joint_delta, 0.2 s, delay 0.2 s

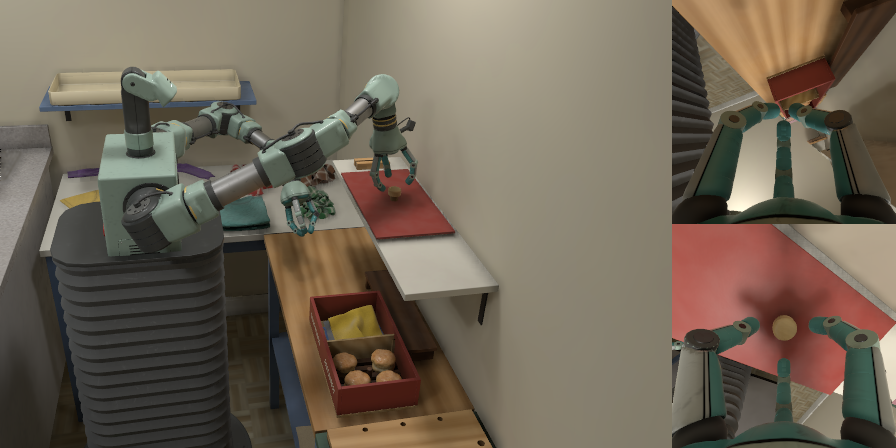R joints 116 5 -97 45 -116 117 -90, 649 -66 433, 21 -1 -98, 0 -100 1, 64, tips 0 -40 147, 35 20 147, -35 20 147. L joints 84 59 -97 117 -88 44 49, 461 132 186, 15 -70 -69, 97 24 -3, 14, tips 0 15 147, 13 -7 147, -13 -8 146. Torso joints 388. Base. Camera 127 -1540 1156, 22 85 -49, 97 -22 4

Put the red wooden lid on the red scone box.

R481509505523496479525481t500511498i488493497m512493497 L500500500500500500500499t500501500i500500500m499499500 B500500500
